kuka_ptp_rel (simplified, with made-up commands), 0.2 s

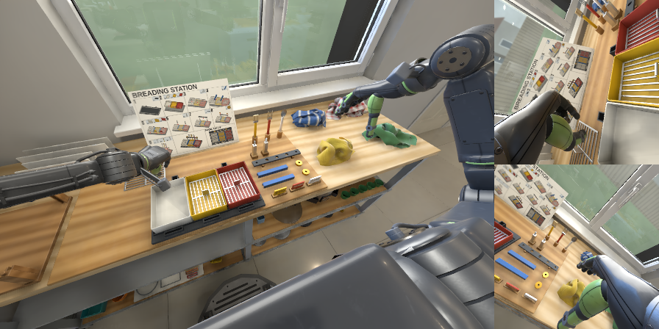R joints 5 73 37 114 79 -99 13, 373 -465 1094, 0 0 -100, 100 0 0, 96, tips 15 -12 123, 21 106 124, 4 106 125, -13 107 122, -28 104 102. L joints 98 39 -115 107 39 -46 48, 559 124 915, 33 21 -92, -74 66 -12, 12, tips 15 -28 124, 15 -66 126, 6 -44 74, -10 -40 66, -21 -39 60. Torso joints 405. Base. Camera 95 -29 1371, 62 -23 -75, -35 -94 0

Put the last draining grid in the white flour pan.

R: PTP_REL {A1 0.06, A2 0.04, A3 0.04, A4 -0.15, A5 0.07, A6 -0.05, A7 -0.10}
L: PTP_REL {A1 3.16, A2 1.57, A3 -4.57, A4 -4.98, A5 8.99, A6 12.07, A7 -13.05}
L: GRIP(12.1)
